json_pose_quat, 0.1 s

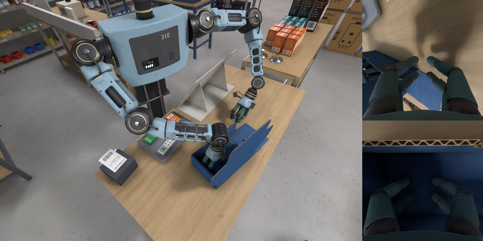R 436 63 816, 0 -1 -100, -12 99 -1, 41, tips 19 -32 130, 19 25 129, -19 25 129, -19 -29 130. L 299 331 837, 8 -58 -81, -9 80 -59, 15, tips 19 16 131, 19 -15 131, -19 -16 131, -19 16 131. Base. Camera 714 -245 1566, -59 32 -74, 53 85 -6
{"right": {"position": [0.436, 0.063, 0.816], "rotation": [0.001, -0.058, 0.998, -0.004], "gripper": 0.041, "thumb": [0.019, -0.032, 0.130], "index": [0.019, 0.025, 0.129], "middle": [-0.019, 0.025, 0.129], "ring": [-0.019, -0.029, 0.130]}, "left": {"position": [0.299, 0.331, 0.837], "rotation": [0.023, -0.057, 0.949, -0.308], "gripper": 0.015, "thumb": [0.019, 0.016, 0.131], "index": [0.019, -0.015, 0.131], "middle": [-0.019, -0.016, 0.131], "ring": [-0.019, 0.016, 0.131]}, "base": [0.000, 0.000, 0.000]}

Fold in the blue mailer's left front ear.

{"right": {"position": [0.435, 0.063, 0.805], "rotation": [0.001, -0.057, 0.998, 0.000], "gripper": 0.050, "thumb": [0.019, -0.033, 0.131], "index": [0.019, 0.033, 0.131], "middle": [-0.019, 0.032, 0.131], "ring": [-0.019, -0.032, 0.130]}, "left": {"position": [0.292, 0.303, 0.837], "rotation": [0.019, -0.057, 0.949, -0.311], "index": [0.019, -0.016, 0.132], "ring": [-0.019, 0.015, 0.131]}}
